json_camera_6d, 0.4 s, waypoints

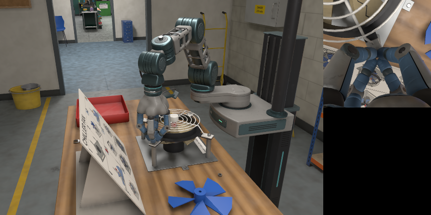R -27 101 991, 0 92 38, -15 38 -91, 6, tips 0 -13 158, 12 0 157, 0 13 158, -13 0 157. Base. Camera 597, -1 -92 -38
{"arm": {"position": [-0.027, 0.101, 0.991], "rotation": [0.989, 0.052, -0.136, -0.146, 0.379, -0.914], "gripper": 0.006, "thumb": [0.000, -0.013, 0.158], "index": [0.012, 0.000, 0.157], "middle": [0.000, 0.013, 0.158], "ring": [-0.013, 0.000, 0.157]}, "base": [0.000, 0.000, 0.000]}

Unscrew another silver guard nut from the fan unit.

{"arm": {"position": [-0.027, 0.101, 0.992], "rotation": [0.491, 0.333, -0.805, -0.871, 0.194, -0.451], "gripper": 0.005, "thumb": [0.000, -0.012, 0.157], "index": [0.012, 0.000, 0.157], "middle": [0.000, 0.012, 0.157], "ring": [-0.012, 0.000, 0.157]}, "base": [0.000, 0.000, 0.000]}
